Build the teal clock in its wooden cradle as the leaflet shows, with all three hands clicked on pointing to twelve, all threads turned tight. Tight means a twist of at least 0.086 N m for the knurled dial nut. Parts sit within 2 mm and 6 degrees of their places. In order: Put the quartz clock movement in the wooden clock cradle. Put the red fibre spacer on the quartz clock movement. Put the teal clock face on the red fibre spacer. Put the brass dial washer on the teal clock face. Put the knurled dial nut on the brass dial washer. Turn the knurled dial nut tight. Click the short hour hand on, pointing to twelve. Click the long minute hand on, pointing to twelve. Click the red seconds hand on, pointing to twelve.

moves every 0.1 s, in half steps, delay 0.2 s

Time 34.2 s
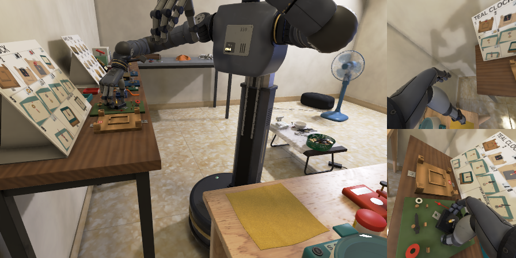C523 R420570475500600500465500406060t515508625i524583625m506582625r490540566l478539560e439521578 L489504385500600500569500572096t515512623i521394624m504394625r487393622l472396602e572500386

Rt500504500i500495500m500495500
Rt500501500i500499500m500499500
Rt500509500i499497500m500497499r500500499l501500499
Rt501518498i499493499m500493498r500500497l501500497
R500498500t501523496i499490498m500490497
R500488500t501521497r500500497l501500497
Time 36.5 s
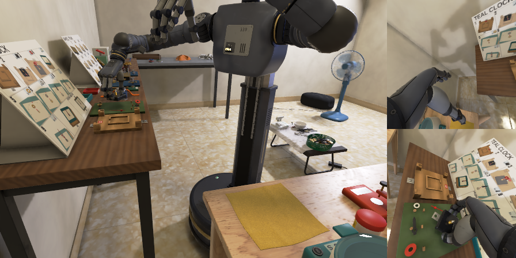C523 R421562475500600500465500406050t515511624i523577625m507577625r490542556l478542551e438519578 L489504385500600500569500572096t515512623i521394624m504394625r487393622l472396602e572500386

R508498477500538500500
R508498477500538502500
R510500477500538502500
R510500479500538500500
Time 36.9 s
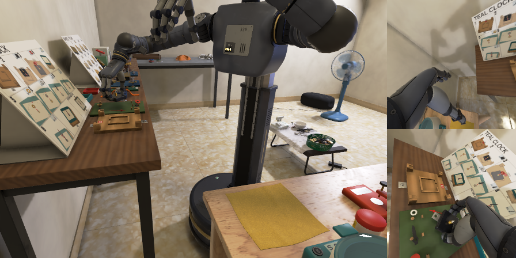C523 R421562472501600500449500414050t515511624i523577625m507577625r490542556l478542550e437521574 L489504385500600500569500572096t515512623i521394624m504394625r487393622l472396602e572500386

R508498479500538500500
R508498477500538500500
R508500477500538500500
R508500479502538500500
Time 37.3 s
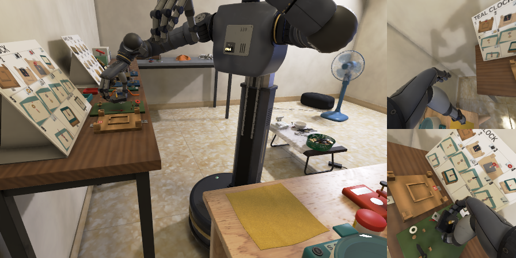C523 R423562468500600500426500432050t515511624i523577625m507577625r490542556l478542550e436526565 L489504385500600500569500572096t515512623i521394624m504394625r487393622l472396602e572499386

R508500479502538500500
R510500477500538502500
R510498477500538502500e497502442
R508500479500538500500t501523496r500501500e491482443
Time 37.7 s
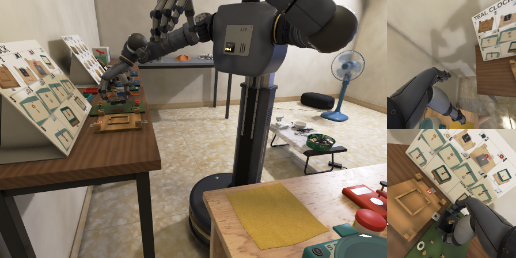C523 R425562462500600500409500459050t515511624i523577625m507577625r490542556l478542550e436532549 L489504385500600500569500572096t515512623i521394624m504394625r487393622l472396602e572499386

R506498478500538500500e491476445
R508500479502538500500e493474441
R510500479502536500500e493468443
R510498479500536500500e497470446
